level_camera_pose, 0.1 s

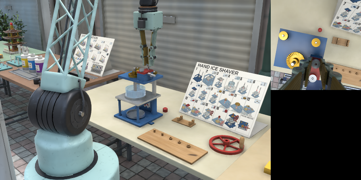R 55 360 1393, 0 100 0, 77 0 -64, 23. Base. Camera 686, -1 35 94, 100 3 0
R514590598500600500577500436023 B500500500

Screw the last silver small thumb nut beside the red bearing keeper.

R514591598500600500577500436000
